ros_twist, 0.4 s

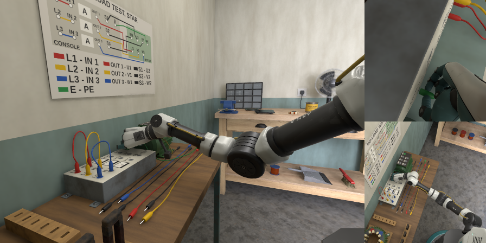R 715 -542 79, 72 -57 -39, 62 79 -2, 0, tips 16 39 104, 18 62 107, 6 45 63, -10 43 56, -22 42 51. Base. Camera 291 123 306, 25 -95 -17, -97 -25 -2

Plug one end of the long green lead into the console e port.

twist: {linear: {x: 0.002, y: 0.004, z: 0.054}, angular: {x: 0.22, y: 0.22, z: 0.00}}
gripper: {position: 0.000}
thumb: {thumb_x: 0.002, thumb_y: 0.004, thumb_z: 0.003}
index: {index_x: 0.000, index_y: -0.004, index_z: 0.002}
middle: {middle_x: 0.000, middle_y: -0.001, middle_z: 0.014}
ring: {ring_x: 0.001, ring_y: -0.002, ring_z: 0.014}
little: {little_x: 0.000, little_y: -0.002, little_z: 0.008}
cmd_vel: {linear: {x: 0.000, y: 0.000}, angular: {z: 0.000}}
